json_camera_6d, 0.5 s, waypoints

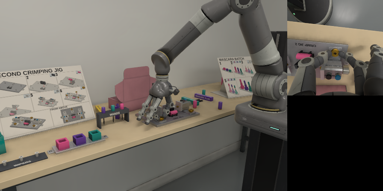R 86 97 1106, 0 96 27, -79 16 -59, 19, tips 0 -22 175, 30 111 168, 0 20 177, -30 111 168. Base. Camera 1283, 0 -96 -27
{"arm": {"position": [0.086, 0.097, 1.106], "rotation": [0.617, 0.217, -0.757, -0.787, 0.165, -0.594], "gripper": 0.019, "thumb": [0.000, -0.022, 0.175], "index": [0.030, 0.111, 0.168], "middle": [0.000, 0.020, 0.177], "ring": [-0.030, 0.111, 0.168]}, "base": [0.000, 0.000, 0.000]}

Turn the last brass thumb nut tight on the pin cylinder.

{"arm": {"position": [0.085, 0.098, 1.105], "rotation": [0.334, 0.255, -0.907, -0.942, 0.088, -0.322], "gripper": 0.000, "thumb": [0.000, 0.014, 0.155], "index": [0.030, 0.099, 0.175], "middle": [0.000, -0.032, 0.142], "ring": [-0.030, 0.099, 0.175]}, "base": [0.000, 0.000, 0.000]}
